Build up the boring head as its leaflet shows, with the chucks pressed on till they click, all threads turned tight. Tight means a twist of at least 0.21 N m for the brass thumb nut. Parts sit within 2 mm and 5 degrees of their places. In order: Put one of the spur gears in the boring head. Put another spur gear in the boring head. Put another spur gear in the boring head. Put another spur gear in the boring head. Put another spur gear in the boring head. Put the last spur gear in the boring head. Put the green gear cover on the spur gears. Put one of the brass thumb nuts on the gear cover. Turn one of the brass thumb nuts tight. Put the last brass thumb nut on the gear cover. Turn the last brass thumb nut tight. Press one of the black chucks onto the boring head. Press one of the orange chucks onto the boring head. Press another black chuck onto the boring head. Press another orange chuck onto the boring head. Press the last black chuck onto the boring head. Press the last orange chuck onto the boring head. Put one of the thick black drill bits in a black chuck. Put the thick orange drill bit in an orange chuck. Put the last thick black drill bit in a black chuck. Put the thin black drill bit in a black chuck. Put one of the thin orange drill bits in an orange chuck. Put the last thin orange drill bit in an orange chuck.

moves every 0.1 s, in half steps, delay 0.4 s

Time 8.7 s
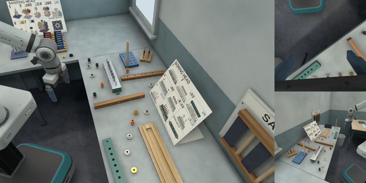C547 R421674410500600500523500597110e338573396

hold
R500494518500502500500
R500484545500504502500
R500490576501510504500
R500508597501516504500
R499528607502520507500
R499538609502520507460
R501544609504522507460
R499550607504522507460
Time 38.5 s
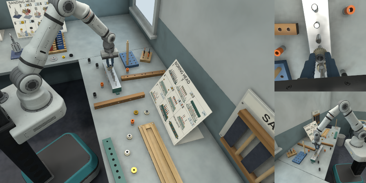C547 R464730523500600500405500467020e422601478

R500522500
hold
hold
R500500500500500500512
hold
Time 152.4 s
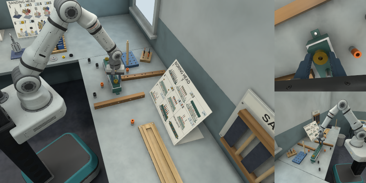C547 R476734490500600500403500476036e431598462

R500500500500384500500
R498500500500390500500
R498500500500406500500
R500498500502426500500
R500498500502456500500
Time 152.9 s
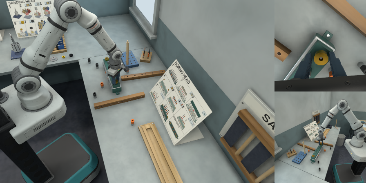C547 R476734490500600500471500404036e431598462

hold
hold
R500500500500500500464
hold
hold
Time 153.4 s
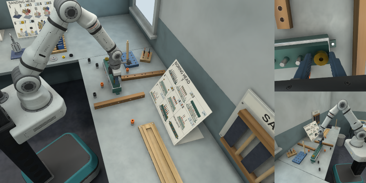C547 R476734490500600500534500406036e431598462

hold
hold
hold
hold
hold
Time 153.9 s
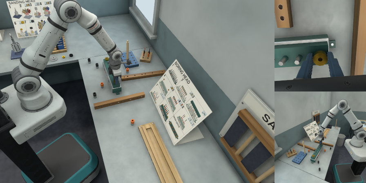C547 R476734489500600500534500406029e431598462

R500500502500538500500
R500500502500576500500
R500500502498604500500
R500500502498612500500
R500500502500618500500
R499500504500618500500
R499500504500618500500
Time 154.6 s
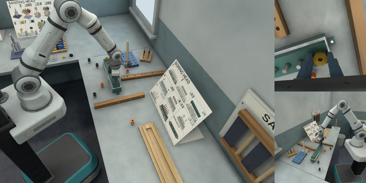C547 R476734489500600500482500402029e431598462

R499500504500618500500
R499500504500618500500
R499500504500618500500
R499500504500618500500
R501500504500618500500
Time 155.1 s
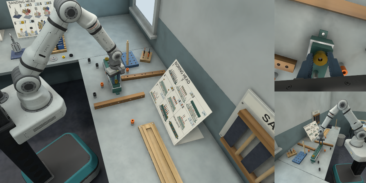C547 R476734489500600500407500464029e431598462

R501500504500618500500
R501498504500618500500
R501498504500618500500
R501498504500618500500
R501498502500618498500
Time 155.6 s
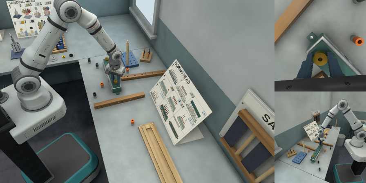C547 R476734489500600500415500552029e431598462

R501498502500618498500
R501498502500618498500
R501498502500618500500
R501498502498618500500
R501498502498618500500
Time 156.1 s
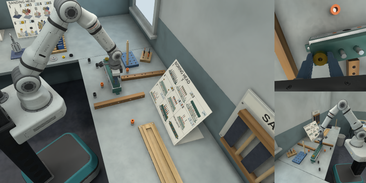C547 R476734489500600500510500600029e431598462

R501498502498618500500
R501498502500618500500
R502498500500618500500
R502498500500618500500
R500498500500616500500
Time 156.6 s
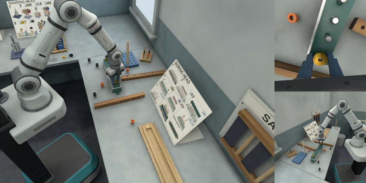C547 R476734489500600500585500552029e431598462

R500498500498612500500
R500498502498596500500
R500498502500576500510
R500498502500544500507
hold
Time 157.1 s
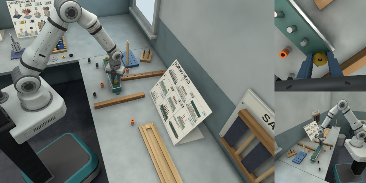C547 R476734489500600500589500455029e431598462

hold
R500500498500494500500
R500500500500462500500
R500500500500426500500
R500500500500400500500
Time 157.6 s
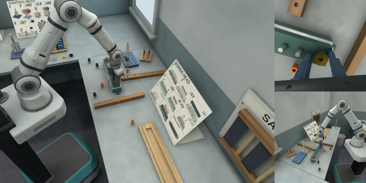C547 R476734490500600500568500427036e431598462

R498500500502390500500
R498498500502384500500
R500498500500384500500
R500500500500384500500
R500500500500384500500
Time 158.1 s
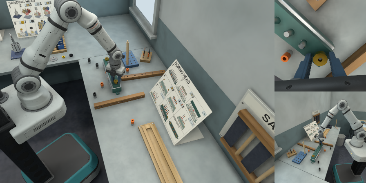C547 R476734490500600500600500491036e431598462

R500500498500384500500
R500498498500384500500
R500500500500384502500
R500500500500384502500
R500500500500382500500
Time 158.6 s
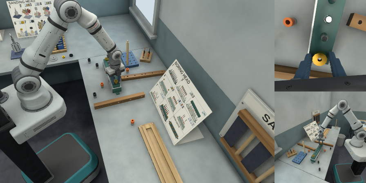C547 R476734490500600500567500574036e431598462

R500500500502382500500
R500500500502384500500
R500500500500384500500
R500498500500384500500
R498498500500384500500
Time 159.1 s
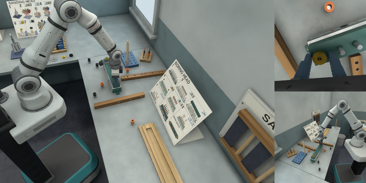C547 R476734490500600500471500596036e431598462

R500500500500384500500
R500500500500384500500
R500500500500384500500
R500500500500384500500
R500500498500384500500
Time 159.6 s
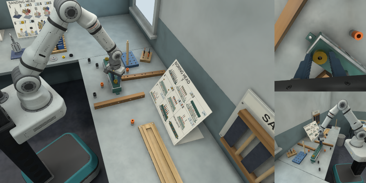C547 R476734490500600500403500526036e431598462

R500500500500384500500
R500498500500384500500
R500498500500384500500
R500500500502384500500
R500500500502388500500
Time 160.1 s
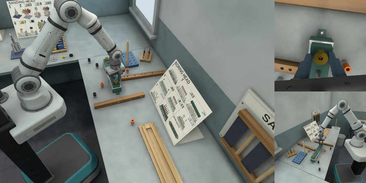C547 R476734490500600500427500431036e431598462

R498500500500404500500
R498498500500426500500
R500500500500458500500
R502500499500484500500
R500500500
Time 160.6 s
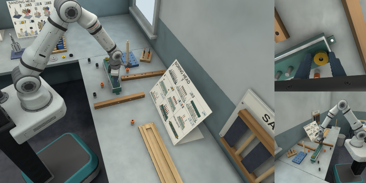C547 R476734490500600500516500401036e431598462

R498500500500500500464
hold
hold
hold
hold
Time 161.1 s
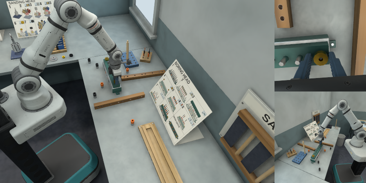C547 R476734490500600500534500406036e431598462

hold
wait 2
R500498502500538500500
R500498502500576500500
R500498502500602500500
R500498502500610500500
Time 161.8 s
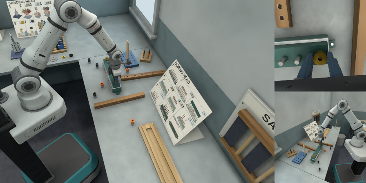C547 R476734489500600500534500406028e431598462

R500498502500616500500
R500498502500618500500
R500498502500618500500
R500498502498618500500
R500498502498618500500
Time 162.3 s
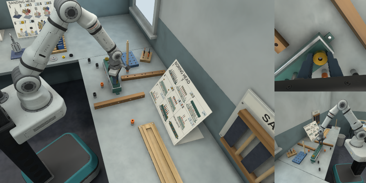C547 R476734489500600500454500411028e431598462

R500498502500618500500
R500498502500616500500
R500498502500616500500
R500498502500618500500
R500498502500618498500
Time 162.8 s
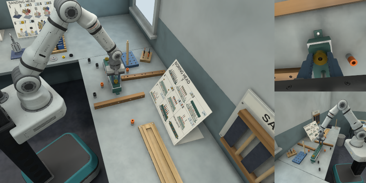C547 R476734489500600500400500493028e431598462

R500498502500618498500
R500498502500616500500
R500498502500618500500
R500498502500618500500
R500498502500618500500
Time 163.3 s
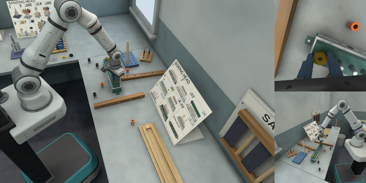C547 R476734489500600500441500581028e431598462

R500498502500616500500
R500498502498618500500
R500498502498618500500
R500498502500618500500
R501498502500614500500
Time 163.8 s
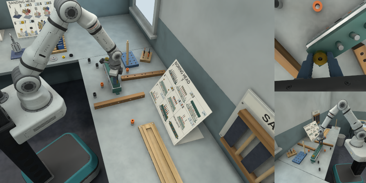C547 R476734489500600500546500589028e431598462

R502498500500598500500
R502498500500576500500
R500498500500544500500
hold
R500498500500506500500
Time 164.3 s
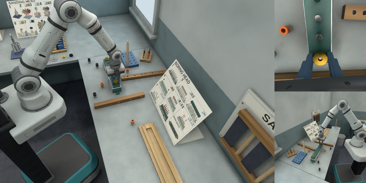C547 R476734489500600500598500522028e431598462

hold
R500498500500504500510
hold
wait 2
R500496502
R494474507500500500500
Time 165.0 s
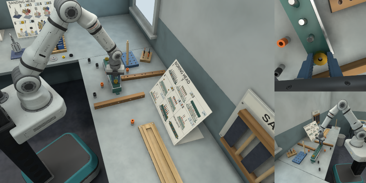C547 R476734490500600500600500504028e431598462

R486450517500498500500
R464446541500494500500
R441460566500490500496
R429476582500486500500
R426484585500486500500
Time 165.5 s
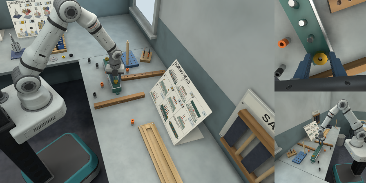C547 R475729491500600500600500503038e428595461

R426490585500486500500
R426494585500486500500
R426500585500486502500
R426502585501488502500
R428506588502488500500
